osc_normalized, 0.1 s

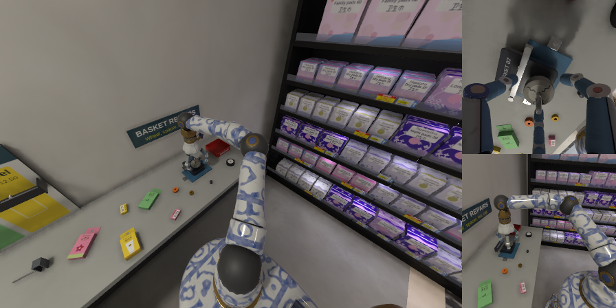R 553 -194 69, 0 -1 -100, -99 11 -1, 78, tips 0 -47 146, 41 24 147, -41 24 146. Base. Camera -1 91 651, 53 -53 -66, -71 -71 0

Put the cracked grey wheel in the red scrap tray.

[0.000, 0.000, 0.000, 0.000, 0.000, 0.000, 0.01, 0.000, 0.054, 0.003, -0.040, -0.025, 0.000, 0.044, -0.024, 0.002, 0.000, 0.000, 0.000]
